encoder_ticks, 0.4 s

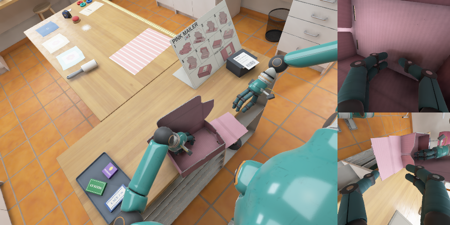R joints 22 101 -28 119 146 -44 -77, 367 -259 922, 12 76 -64, 21 61 76, 58, tips 0 -41 146, 12 34 147, -12 34 147. L joints 71 43 -52 107 78 -81 -20, 441 25 865, -1 -36 -93, 2 93 -36, 23, tips 0 19 144, 12 -21 147, -12 -21 147. Torso joints 452. Base. Camera 126 224 1697, 51 -26 -82, -66 -73 -18
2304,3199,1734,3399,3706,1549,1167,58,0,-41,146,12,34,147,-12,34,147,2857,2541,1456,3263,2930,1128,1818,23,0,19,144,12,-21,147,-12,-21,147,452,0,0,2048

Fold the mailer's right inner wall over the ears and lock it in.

2265,3218,1756,3402,3728,1563,1077,47,0,-32,145,12,28,146,-12,29,146,2852,2539,1453,3260,2927,1133,1815,33,0,29,148,12,-21,146,-12,-21,147,451,0,0,2048
